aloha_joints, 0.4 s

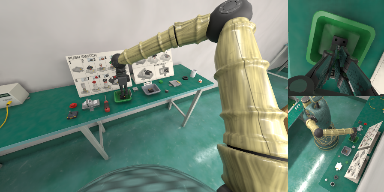R joints 126 14 56 100 -56 -65 147, 698 77 51, 0 0 -100, 98 18 0, 7. Torso joints 440. Head -6 41. Camera 134 -9 497, 75 -8 -66, -10 -99 0
[2.196, 0.243, 0.972, 1.738, -0.980, -1.129, 2.558, 0.07, 0.440, -0.105, 0.717]

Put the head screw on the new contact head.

[2.191, 0.238, 0.963, 1.742, -0.985, -1.115, 2.562, 0.00, 0.440, -0.102, 0.716]
